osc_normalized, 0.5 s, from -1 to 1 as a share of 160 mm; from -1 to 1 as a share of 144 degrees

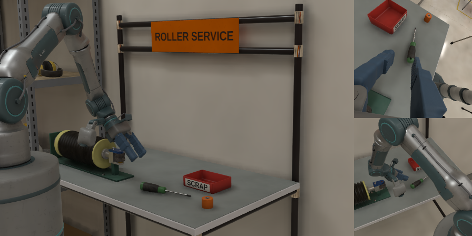R 549 -131 122, -13 -66 -74, -99 14 4, 44. Base. Camera -959 -972 573, 90 40 -18, 40 -92 -2

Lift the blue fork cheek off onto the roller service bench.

[0.316, 0.555, 0.217, 0.177, -0.015, -0.070, 0.02, 0.000, 0.000, 0.000]
